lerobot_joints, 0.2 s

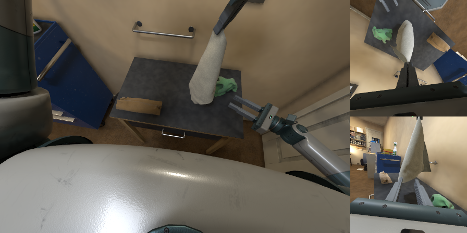R joints -13 60 -19 119 152 -26 -108, 459 -215 955, 49 87 -6, 87 -49 1, 40. L joints 132 -4 -114 93 115 -80 -54, 556 -67 1212, 28 25 -93, -66 75 0, 2. Torso joints 768. Base. Camera 113 6 1470, 41 7 -91, 15 -99 0
{"right_j1.pos": -13.1, "right_j2.pos": 60.0, "right_j3.pos": -18.9, "right_j4.pos": 119.2, "right_j5.pos": 151.7, "right_j6.pos": -26.3, "right_j7.pos": -107.9, "right_grip.pos": 31, "left_j1.pos": 132.2, "left_j2.pos": -3.8, "left_j3.pos": -113.7, "left_j4.pos": 93.4, "left_j5.pos": 115.0, "left_j6.pos": -79.9, "left_j7.pos": -54.1, "left_grip.pos": 2, "t1.pos": 767.9, "forward.pos": 0.0, "left.pos": 0.0, "turn_left.pos": 0.0}

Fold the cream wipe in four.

{"right_j1.pos": -10.9, "right_j2.pos": 58.8, "right_j3.pos": -19.1, "right_j4.pos": 116.8, "right_j5.pos": 149.1, "right_j6.pos": -30.0, "right_j7.pos": -105.4, "right_grip.pos": 31, "left_j1.pos": 133.4, "left_j2.pos": -3.6, "left_j3.pos": -113.7, "left_j4.pos": 98.1, "left_j5.pos": 109.6, "left_j6.pos": -77.9, "left_j7.pos": -56.5, "left_grip.pos": 0, "t1.pos": 768.8, "forward.pos": -0.2, "left.pos": 0.0, "turn_left.pos": 0.0}
